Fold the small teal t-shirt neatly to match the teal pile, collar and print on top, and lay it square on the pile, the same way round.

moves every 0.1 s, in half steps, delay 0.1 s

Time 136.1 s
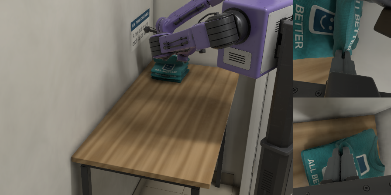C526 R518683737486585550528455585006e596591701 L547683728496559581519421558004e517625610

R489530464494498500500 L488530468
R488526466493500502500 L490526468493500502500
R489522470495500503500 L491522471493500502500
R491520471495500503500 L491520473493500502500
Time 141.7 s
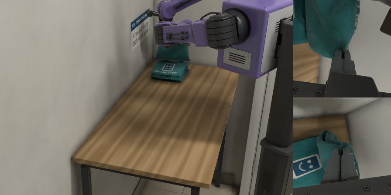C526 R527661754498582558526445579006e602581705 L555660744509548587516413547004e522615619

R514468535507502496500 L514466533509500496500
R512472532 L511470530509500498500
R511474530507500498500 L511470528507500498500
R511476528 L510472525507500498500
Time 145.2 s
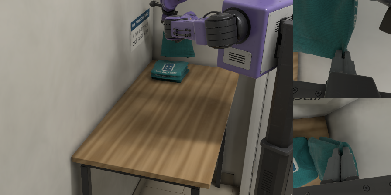C526 R532652766502578563524439575006e604579706 L560650754510540591513409539004e531612625

R510518525 L500518506
R508520518 L501520502
R505520512 L500520500
R501520502 L499520498
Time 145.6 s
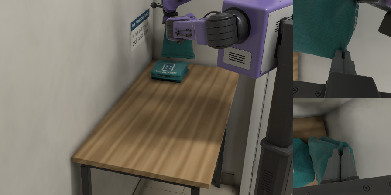C526 R533655770502578563524439575006e605581707 L560653755510540591513409539004e533613626

R499520496 L497520495
R494520490499500502500 L498520493
R492522483 L496522491498500499500
R490522477 L493522486
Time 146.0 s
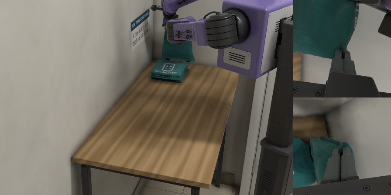C526 R533658770502578562525439575006e604582707 L559656755510540591513409539004e533615625

R487522470 L491524479496500501500
R486522465498500501500e493510496 L489524472496500501500
R485522463 L489524470495500503500
R485520463498498501500 L487524470495500503500
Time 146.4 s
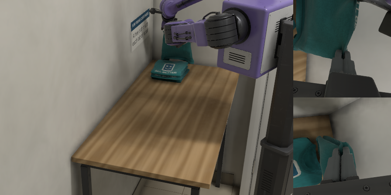C526 R531661765501579562525440576006e603583706 L558660751510542590514410541004e531617624

R485520463 L489522470494500500500
R486520465499498502500 L487522470494500500500
R486522465 L489520470494500500500
R486522467498500501500 L489520470493500502500
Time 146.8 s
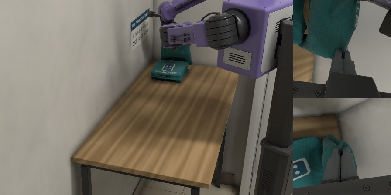C526 R529665760500579561525441576006e601584705 L556663747510545589514411544004e527619621

R486522467497500503500 L489522472
R486522467 L489524472495500503500
R486524465495498503500 L487526472495500503500
R486524465495498503500 L487526470
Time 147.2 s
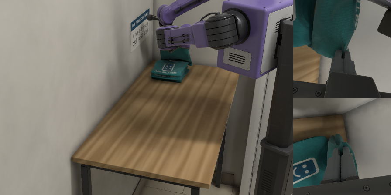C526 R526668754499580560526442577006e599585703 L554667742509548587516413546004e522620617

R484526465495498505500 L485526469496498501500
R484526465495498505500 L485528469496498501500
R484526465495498505500 L485528469493498502500
R484526465495498505500 L487530470
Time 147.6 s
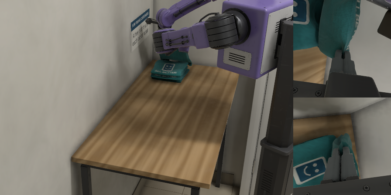C526 R524672750497581558526445579006e598586702 L552671738508550586516414548004e520622615

R484526465495498505500 L487530470493500502500
R484528465495498505500e492520498 L485532469
R484528465493498504500e494520498 L485532469493498502500
R484528465 L485532469493498502500
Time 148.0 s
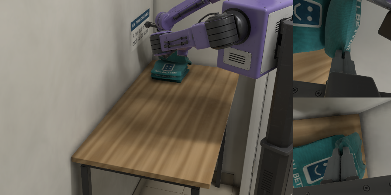C526 R522676744494583556527448581006e597588701 L550676734507553585517416551004e518623612

R486526467495500503500 L487530470493498502500
R486528467495500503500 L489528472495498503500
R487526470495500503500 L489526472495498503500e488504484
R489524472495500503500 L490524475
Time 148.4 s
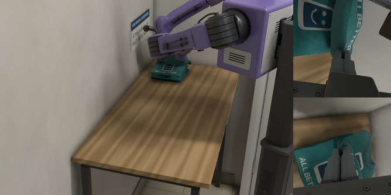C526 R519680740493584553527450582006e595591700 L548680729505555583518418554004e515625609

R490522475495498503500 L491522477497498503500
R490520477495498503500 L490522477
R490520477495498503500 L491520477497498503500
R490520477495500503500 L491520477
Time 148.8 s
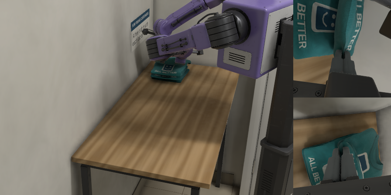C526 R518684735491586551527453584006e594593699 L546684725504557582518419555004e514627606

R490520475 L491520477496498501500
R492520475495500503500 L491520477496500501500
R492518475 L491518477496500501500
R491516477 L491518477495500503500
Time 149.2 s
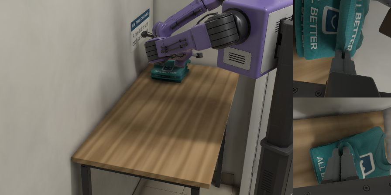C526 R516687732490587549528455585006e593595697 L545687722503558581519420557004e513628604

R490516475497500503500 L491516477
R490516475495500503500 L491516477495498503500
R490516475 L491516477
R490516475 L490516477496498501500
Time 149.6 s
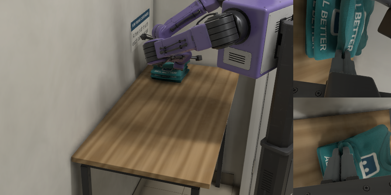C526 R515689728489587548529457586006e591596696 L544689719502560580520421558004e511628602

R491514477498498501500 L491516477
R494510482 L494510484498500501500
hold
L499502496
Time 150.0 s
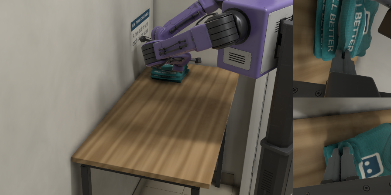C526 R514691725488588547528458586006e590597695 L543691716501561579520422559004e510629600

hold
hold
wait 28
R502492507 L502492507
R506484516 L505484514501500498500
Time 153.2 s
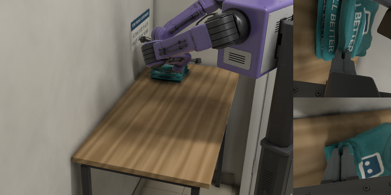C526 R514692725488588546528458586006e590597695 L543691715501561579520422560004e510629600

R510474525502500499500 L509474521
R515470531 L512470524502500499500
R516466533504500499500e515480521 L513466528504500499500
R516464535504500499500 L515464531504500499500
